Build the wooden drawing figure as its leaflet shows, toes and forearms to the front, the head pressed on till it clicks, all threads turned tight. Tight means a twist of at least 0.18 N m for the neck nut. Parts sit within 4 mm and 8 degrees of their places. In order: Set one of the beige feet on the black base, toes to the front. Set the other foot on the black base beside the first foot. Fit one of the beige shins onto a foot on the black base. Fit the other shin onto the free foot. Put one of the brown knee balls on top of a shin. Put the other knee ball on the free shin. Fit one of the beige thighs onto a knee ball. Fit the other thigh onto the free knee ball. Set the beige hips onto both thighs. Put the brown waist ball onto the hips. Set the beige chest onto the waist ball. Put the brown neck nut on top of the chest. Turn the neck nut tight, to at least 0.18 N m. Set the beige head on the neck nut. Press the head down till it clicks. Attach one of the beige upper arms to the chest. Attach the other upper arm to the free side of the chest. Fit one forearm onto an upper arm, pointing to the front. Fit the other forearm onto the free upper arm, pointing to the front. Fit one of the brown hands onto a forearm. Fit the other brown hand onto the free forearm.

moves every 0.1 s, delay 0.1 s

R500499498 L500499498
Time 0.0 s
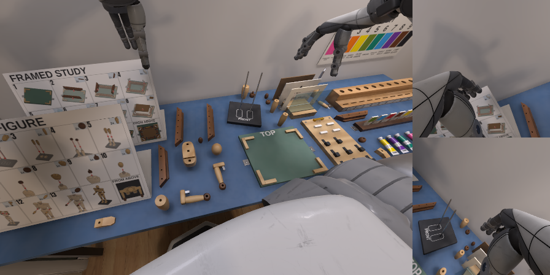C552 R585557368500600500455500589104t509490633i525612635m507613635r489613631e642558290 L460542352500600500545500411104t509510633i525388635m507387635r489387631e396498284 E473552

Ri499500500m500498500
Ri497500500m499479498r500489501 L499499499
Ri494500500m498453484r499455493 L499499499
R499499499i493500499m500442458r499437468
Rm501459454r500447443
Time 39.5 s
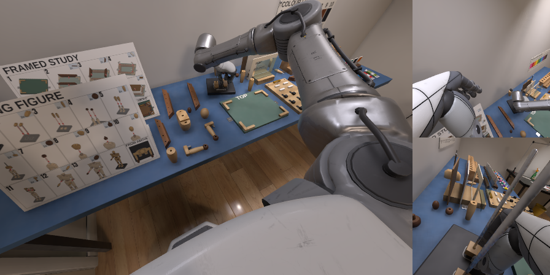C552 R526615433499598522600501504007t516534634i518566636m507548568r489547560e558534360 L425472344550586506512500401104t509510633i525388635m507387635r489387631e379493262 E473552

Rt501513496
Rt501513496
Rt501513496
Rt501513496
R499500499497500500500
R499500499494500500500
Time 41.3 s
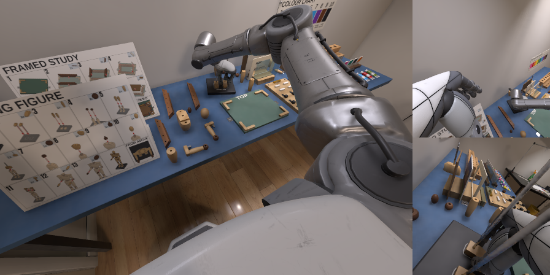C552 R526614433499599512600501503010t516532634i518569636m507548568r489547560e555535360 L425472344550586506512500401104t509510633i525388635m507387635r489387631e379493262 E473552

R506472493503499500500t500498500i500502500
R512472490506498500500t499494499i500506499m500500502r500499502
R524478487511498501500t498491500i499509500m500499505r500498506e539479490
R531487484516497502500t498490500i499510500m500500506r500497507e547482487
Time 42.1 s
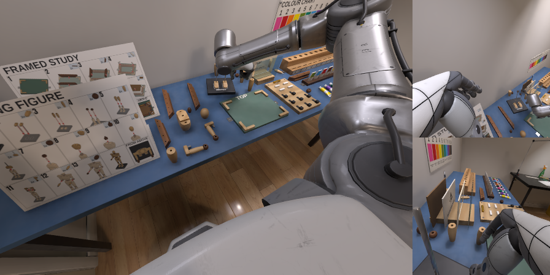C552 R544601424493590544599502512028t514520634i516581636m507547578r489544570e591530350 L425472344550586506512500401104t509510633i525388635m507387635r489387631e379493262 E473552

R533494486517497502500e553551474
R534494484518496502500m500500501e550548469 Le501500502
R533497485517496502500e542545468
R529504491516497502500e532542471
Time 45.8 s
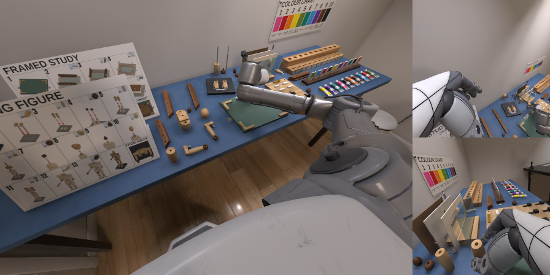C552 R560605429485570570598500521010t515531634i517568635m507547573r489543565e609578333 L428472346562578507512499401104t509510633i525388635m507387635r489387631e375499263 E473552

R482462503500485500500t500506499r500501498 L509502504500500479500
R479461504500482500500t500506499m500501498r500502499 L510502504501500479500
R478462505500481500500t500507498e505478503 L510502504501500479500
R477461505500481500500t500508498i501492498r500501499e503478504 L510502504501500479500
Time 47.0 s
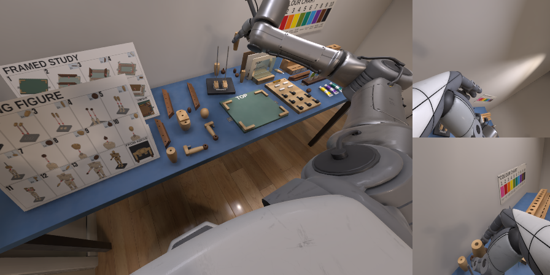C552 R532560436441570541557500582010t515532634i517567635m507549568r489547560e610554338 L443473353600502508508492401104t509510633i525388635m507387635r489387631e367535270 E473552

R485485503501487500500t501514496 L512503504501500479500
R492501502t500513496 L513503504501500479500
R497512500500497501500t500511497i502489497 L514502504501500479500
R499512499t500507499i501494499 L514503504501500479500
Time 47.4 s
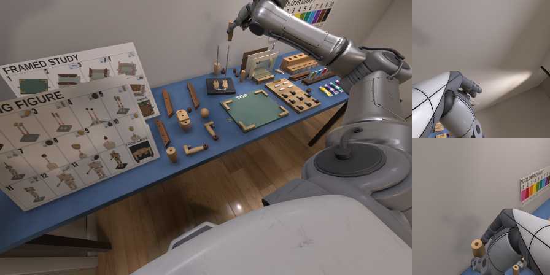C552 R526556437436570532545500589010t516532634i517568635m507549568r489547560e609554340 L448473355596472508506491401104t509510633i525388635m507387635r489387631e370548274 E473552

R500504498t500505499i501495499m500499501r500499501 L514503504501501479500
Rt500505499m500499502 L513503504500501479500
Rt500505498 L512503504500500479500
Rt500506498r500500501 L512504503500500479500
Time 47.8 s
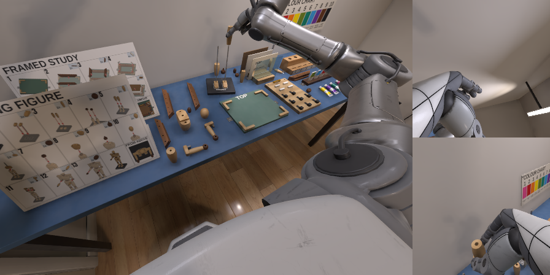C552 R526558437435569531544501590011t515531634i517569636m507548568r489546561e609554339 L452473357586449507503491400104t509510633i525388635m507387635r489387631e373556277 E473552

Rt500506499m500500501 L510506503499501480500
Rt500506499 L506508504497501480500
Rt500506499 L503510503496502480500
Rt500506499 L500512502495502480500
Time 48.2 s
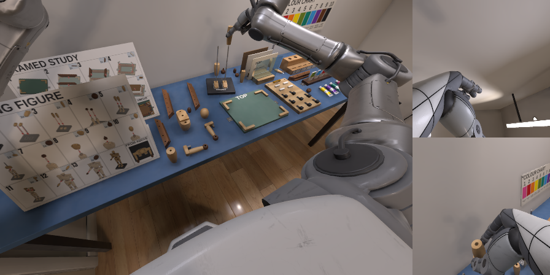C552 R526559437435569532544501590011t515531634i517568636m507548570r489546562e609554339 L456475360568427508499489401104t509510633i525388635m507387635r489387631e376560280 E473552

Rt500506499 L498514502493503480500
Rt500506499 L495515501492504481500
Rt500506498 L493516501492504481500
Rt500506498 L492517501492504481500
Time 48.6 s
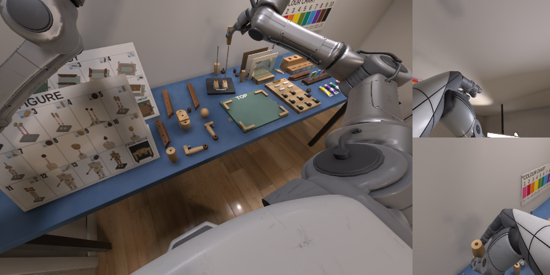C552 R526558437435569532544501590011t515531634i517568636m507548570r489546562e609554339 L454480361546412513491481402104t509510633i525388635m507387635r489387631e377562280 E473552

Rt500506498 L492516501492504482500
Rt500505499 L492517501492504482500
L492516501492504482500
L492516501492504481500
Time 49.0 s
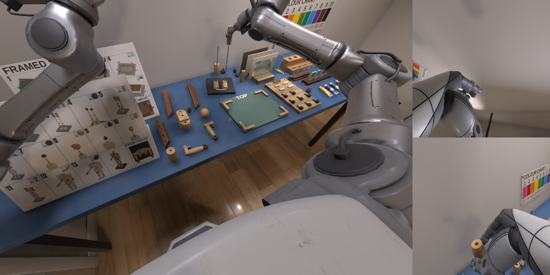C552 R526558437435569532544501590011t515531634i517568636m507548570r489546562e609554339 L450487363523405522479474406104t509510633i525388635m507387635r489387631e379570280 E473552

L492515501492504481500
L492515500492504481500
L492515500492505481500
L492515501492505482500
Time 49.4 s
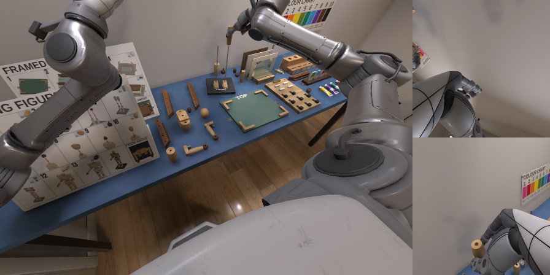C552 R526558437435569532544501590011t515531634i517568636m507548570r489546562e609554339 L446494365499405532466470411104t509510633i525388635m507387635r489387631e383578280 E473552

L492515501492504482500
L492514501492504482500
L492514501491504481500
L491514501492504481500
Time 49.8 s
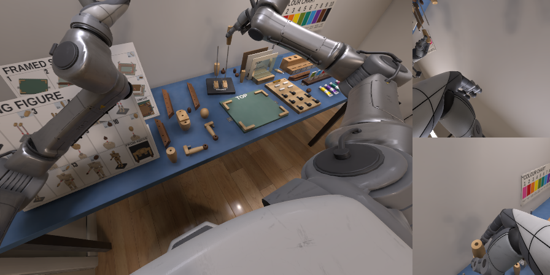C552 R526558437435569532544501590011t515531634i517568636m507548570r489546562e609554339 L441502367476414545451470418104t509510633i525388635m507387635r489387631e389586281 E473552

L491514501492504481500
L491514501492504482500
L491513500492504482500
L491514501491504482500
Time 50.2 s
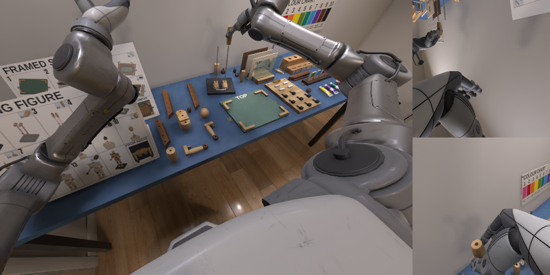C552 R526558437435569532544501590011t515531634i517568636m507548570r489546562e609554339 L437508368458429557439475424104t509510633i525388635m507387635r489387631e393591281 E473552

L491514501491504481500
L490513501492504481500
L490513501492504481500
L490513501492504482500
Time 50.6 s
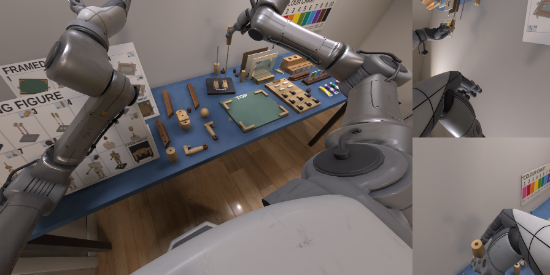C552 R526558437435569532544501590011t515531634i517568636m507548570r489546562e609554339 L432515370446449567430484431104t509510633i525388635m507387635r489387631e397595281 E473552

L490513501492504482500
L490513501492504482500
L489512502492504481500e510507501
L488512502491504481500e509506501
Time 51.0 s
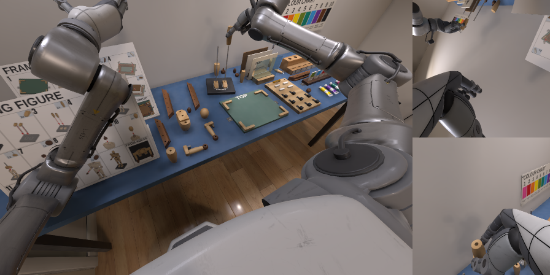C552 R526558437435569532544501590011t515531634i517568636m507548570r489546562e609554339 L428522371440473575423495437104t509510633i525388635m507387635r489387631e400598281 E473552

L489513502491504482500
L489513501492504482500
L488513502492504481500
L488512502492504481500
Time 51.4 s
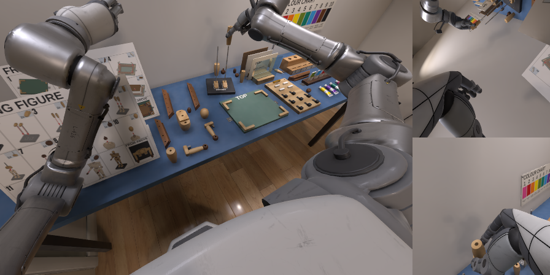C552 R526559437435569532544501590011t515531634i517568636m507548570r489546562e609554339 L424528373440495580420506441104t509510633i525388635m507387635r489387631e402599281 E473552

L488513502492504482500
L488513502492504482500
L488513502491504482500
L488512502492505482500e489496496
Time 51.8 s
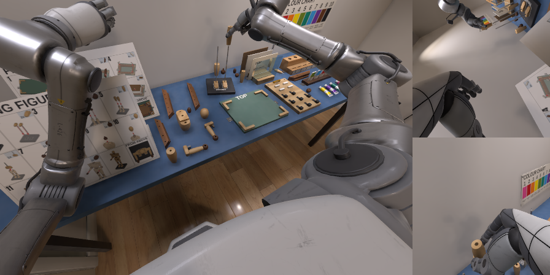C552 R526559437435569532544501590011t515531634i517568636m507548570r489546562e609554339 L420535374447519583420521444104t509510633i525388635m507387635r489387631e403600280 E473552

L487513503492504482500e484496493
L486513503492504482500
L487513502492504482500
L490510502493504485500
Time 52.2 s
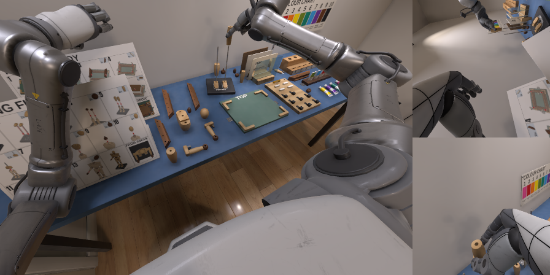C552 R526559437435569532544500590011t515531634i517568636m507548570r489546562e609554339 L415542376462543582424536446104t509510633i525388635m507387635r489387631e398600278 E473552

L493507501495503489500
L496503500
hold
L500499499500500500500
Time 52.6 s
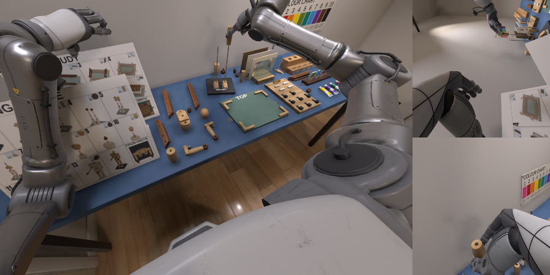C552 R526559437435569532544501590011t515531634i517568636m507548570r489546562e609554339 L413546377471553580428543446104t509510633i525388635m507387635r489387631e398600278 E473552

L500499498
hold
R499500499499500499500
R499501498
R500503498499500499500
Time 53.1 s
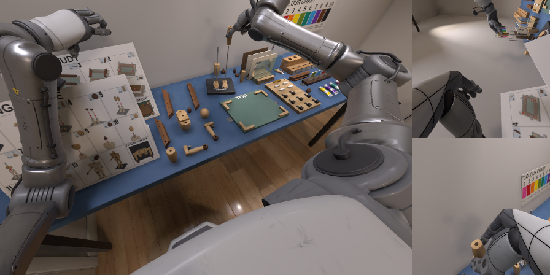C552 R526559437436570531544501590011t515531634i517568636m507548570r489546562e608554340 L413546377471553580428542446104t509510633i525388635m507387635r489387631e398600278 E473552

R500504498
R500504499
R500504499
hold
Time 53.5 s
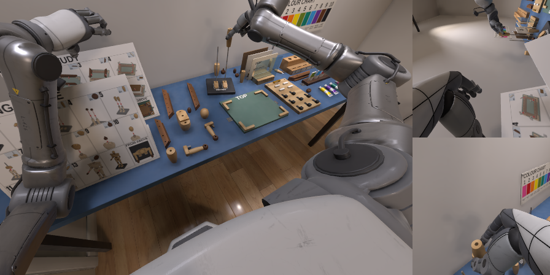C552 R526561437436571530544501590011t515531634i517568636m507548570r489546562e609555339 L413546377471553580427542446104t509510633i525388635m507387635r489387631e398600278 E473552

hold
R499498498
hold
R499500498
R500510498e500503500
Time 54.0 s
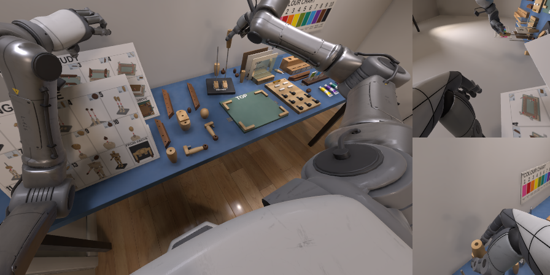C552 R526562437436571531544501590011t515531634i517568636m507548570r489546562e609555339 L413546377471553580427542446104t509510633i525388635m507387635r489387631e398600278 E473552

R500522498
R500530499
R499532499
R499533498
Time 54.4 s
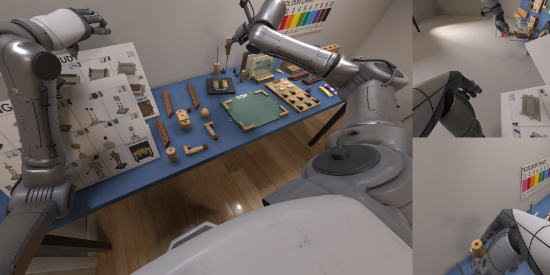C552 R526573437436571530544501590011t515531634i517568636m507548570r489546562e610560338 L413545377471553580427542446104t509510633i525388635m507387635r489387631e398600278 E473552

R500534498
R500534498
R500534499e498518497
R499534499
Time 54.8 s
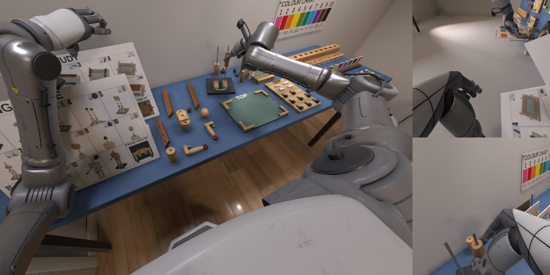C552 R526587437436571530544501590011t515531634i517568636m507548570r489546562e610568336 L413546377471553580427542446104t509510633i525388635m507387635r489387631e398600278 E473552

R499533498
R500532498500501501500
R500529499
R500522498
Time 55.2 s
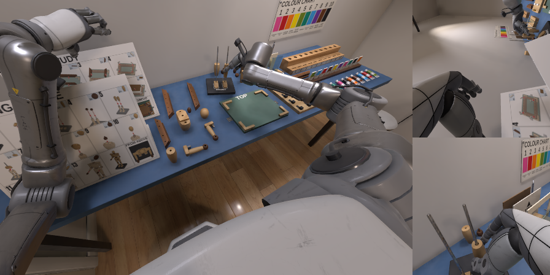C552 R526599437436570531545502589011t515531634i517568636m507548570r489546562e609574334 L413546377471553580427542446104t509510633i525388635m507387635r489387631e398600278 E473552

R500514498
hold
R499501499
hold
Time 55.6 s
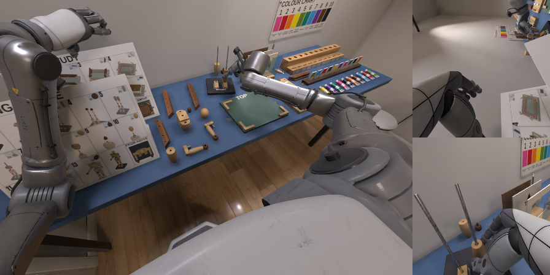C552 R526605436436570531545502589011t515531634i517568636m507548570r489546562e609579333 L413546377471553580427542446104t509510633i525388635m507387635r489387631e398600278 E473552

hold
R500498498t501504499i500496499
R501497498t500501500i500499500
R502496498t500499500i500501500
R504493497
R509488494t500499500
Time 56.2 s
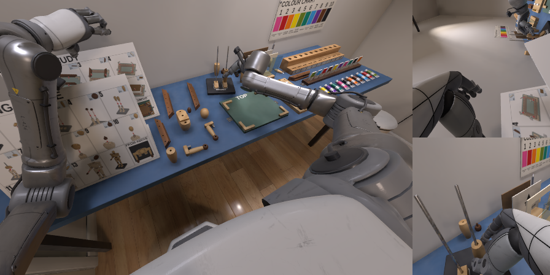C552 R527604436436570531545502589012t515530634i517570636m507548570r489546562e609578333 L413546377471553580428542446104t509510633i525388635m507387635r489387631e398600278 E473552

R514483491500499499500t500499500i500501500e513483495
R517481491501497496500t499497500i500503500e516476494
R516481493502495493500t499493500i500508500m500498503r500498504
R510487496504492489500t498490500i499510500m500499506r500498506
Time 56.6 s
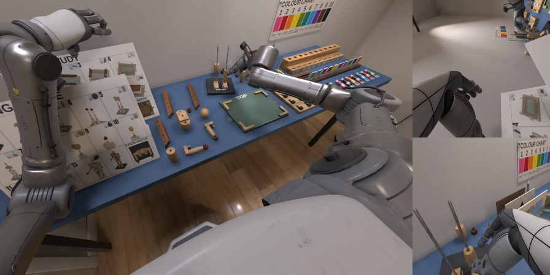C552 R533598433438573530542498591017t515527634i517573636m507547571r489545563e615570330 L413546377471553580427542446104t509510633i525388635m507387635r489387631e398600278 E473552

R505494499504490485500t499493500m500499507r500498507
R502498501504489483500m500501506r500499505
R501498502505489484500m500501504
R501497501505489484500r500500502
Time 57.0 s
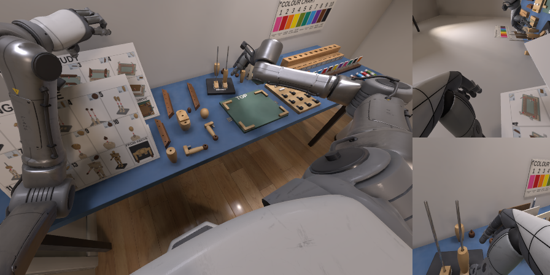C552 R535597434451583526526485595028t514520634i516581636m507547579r489543570e616563331 L413546377471553580428542446104t509510633i525388635m507387635r489387631e398600278 E473552

R502497500505489484500
R502497500504489483500m500500501
R501498501504489484500
R501498501505489484500
